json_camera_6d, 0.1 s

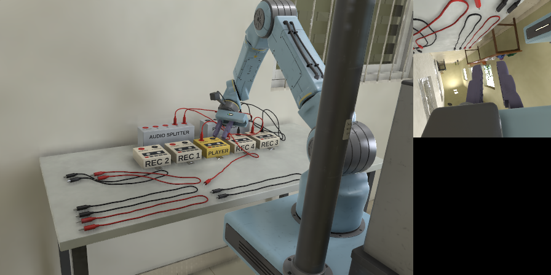R 35 -12 1141, -39 81 -45, 88 18 -44, 20. Base. Camera 519, 5 -94 -33
{"arm": {"position": [0.035, -0.012, 1.141], "rotation": [0.269, 0.564, 0.781, 0.882, 0.182, -0.435], "gripper": 0.020}, "base": [0.000, 0.000, 0.000]}

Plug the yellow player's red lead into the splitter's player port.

{"arm": {"position": [0.025, 0.028, 1.140], "rotation": [0.274, 0.565, 0.778, 0.878, 0.184, -0.442], "gripper": 0.020}, "base": [0.000, 0.000, 0.000]}
